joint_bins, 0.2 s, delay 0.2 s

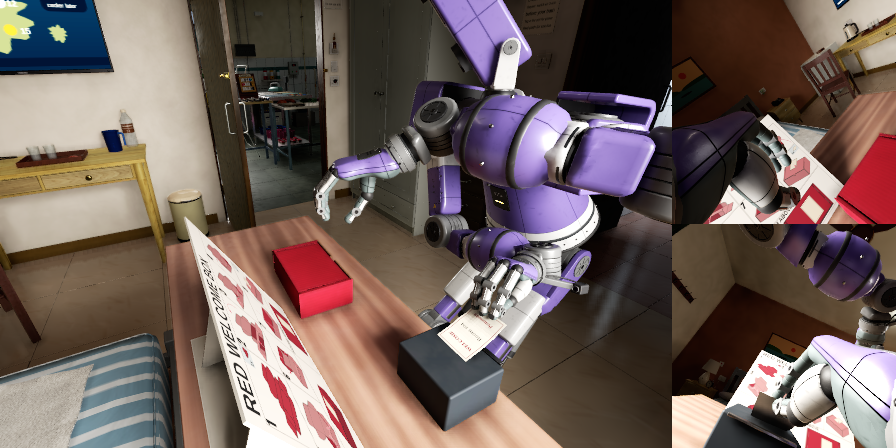R joints 41 -16 -87 91 -85 -75 81, 348 269 878, 83 26 -49, 50 1 86, 0, tips 16 40 123, 21 51 125, 4 51 126, -12 51 121. L joints 130 51 -89 128 50 -61 65, 529 58 1014, 30 -15 -94, -85 40 -33, 28, tips 15 -25 124, 21 -68 125, 4 -68 125, -12 -69 122. Torso joints 350. Base. Camera 762 561 1254, -37 -82 -43, -91 42 -2

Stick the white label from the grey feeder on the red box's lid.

129 150 138 155 132 135 124 0 128 129 128 128 128 128 128 128 128 128 128 128 128 128 128 128 128 128 128 74 128 128 128 128 128 128 128 128 128 128 128 128 128 128 128 128
